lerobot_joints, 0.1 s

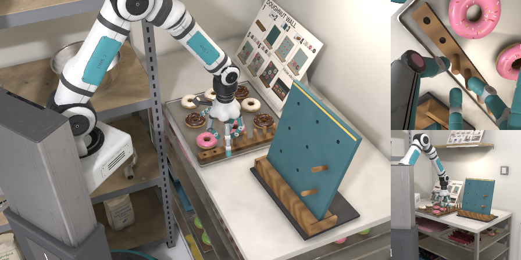R joints 31 29 115 0 36 4, 464 -247 91, 0 0 -100, 81 -59 0, 34, tips 0 -25 147, 113 -37 129, 14 20 147, -15 21 147, -111 -36 131. Torso joints 734. Base. Camera -563 -835 1146, 62 43 -66, 54 -84 -3
{"j1.pos": 31.5, "j2.pos": 29.3, "j3.pos": 115.2, "j4.pos": -0.2, "j5.pos": 35.6, "j6.pos": 4.5, "grip.pos": 22, "thumb_x.pos": 0.0, "thumb_y.pos": -25.3, "thumb_z.pos": 147.0, "index_x.pos": 113.0, "index_y.pos": -36.6, "index_z.pos": 129.1, "middle_x.pos": 14.5, "middle_y.pos": 20.0, "middle_z.pos": 147.1, "ring_x.pos": -15.0, "ring_y.pos": 20.5, "ring_z.pos": 147.1, "little_x.pos": -111.4, "little_y.pos": -36.0, "little_z.pos": 130.6, "t1.pos": 733.9, "forward.pos": 0.0, "left.pos": 0.0, "turn_left.pos": 0.0}

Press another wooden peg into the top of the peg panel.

{"j1.pos": 31.5, "j2.pos": 31.6, "j3.pos": 114.9, "j4.pos": -0.2, "j5.pos": 33.5, "j6.pos": 4.5, "grip.pos": 15, "thumb_x.pos": 0.0, "thumb_y.pos": -19.8, "thumb_z.pos": 146.4, "index_x.pos": 112.2, "index_y.pos": -36.3, "index_z.pos": 129.8, "middle_x.pos": 11.0, "middle_y.pos": 15.0, "middle_z.pos": 146.6, "ring_x.pos": -11.4, "ring_y.pos": 15.5, "ring_z.pos": 146.5, "little_x.pos": -112.9, "little_y.pos": -36.3, "little_z.pos": 129.1, "t1.pos": 733.9, "forward.pos": 0.1, "left.pos": -0.1, "turn_left.pos": 0.0}
